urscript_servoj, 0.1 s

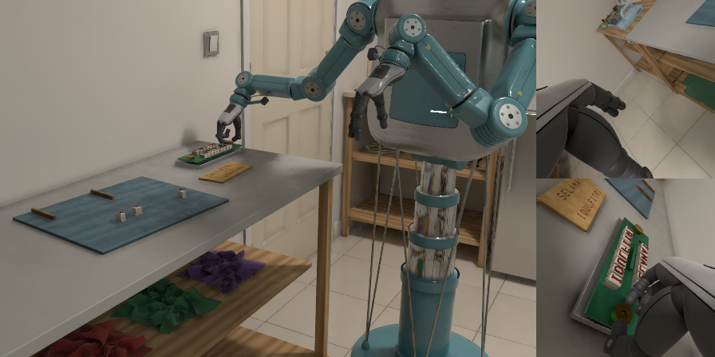R joints -10 37 77 57 56 -82 -78, 145 -708 876, 0 0 -100, 100 -5 0, 13, tips 17 27 107, 18 66 108, 6 43 74. L joints 47 6 -41 113 10 -115 44, 469 56 1106, 0 0 -100, -100 0 0, 96, tips 15 12 123, 21 -106 124, 4 -106 125. Torso joints 416. Base. Camera 1576 752 1406, -71 -63 -31, -67 75 0
servoj([-0.1703, 0.6375, 1.3479, 1.0016, 0.9824, -1.4360, -1.3671]) # right
rq_move(221) # right
set_thumb([0.017, 0.027, 0.107]) # right
set_index([0.018, 0.066, 0.108]) # right
set_middle([0.006, 0.043, 0.074]) # right
servoj([0.8223, 0.1028, -0.7116, 1.9800, 0.1716, -1.9998, 0.7759]) # left
rq_move(0) # left
set_thumb([0.015, 0.012, 0.123]) # left
set_index([0.021, -0.106, 0.124]) # left
set_middle([0.004, -0.106, 0.125]) # left
set_torso([0.416])
set_base([0.000, 0.000, 0.0000])

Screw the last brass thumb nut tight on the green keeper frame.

servoj([-0.1678, 0.7247, 1.3081, 0.8585, 1.0365, -1.4928, -1.5471]) # right
rq_move(232) # right
set_thumb([0.017, 0.031, 0.106]) # right
set_index([0.018, 0.063, 0.107]) # right
set_middle([0.006, 0.043, 0.073]) # right
servoj([0.8225, 0.1023, -0.7120, 1.9788, 0.1714, -1.9995, 0.7760]) # left
